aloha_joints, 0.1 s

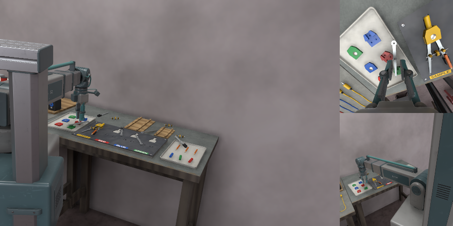R joints 10 87 93 93 0 -87 41, 684 -115 53, 0 -1 -100, -78 -63 0, 19. Torso joints 606. Base. Camera -797 -334 607, 94 -16 -31, -12 -98 13
[0.177, 1.515, 0.093, 0.093, -0.005, -1.514, 0.713, 0.19, 0.606, 0.000, 0.000, 0.000]

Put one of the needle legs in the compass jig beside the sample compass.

[0.177, 1.510, 0.094, 0.094, -0.005, -1.509, 0.713, 0.19, 0.606, 0.000, 0.000, 0.000]
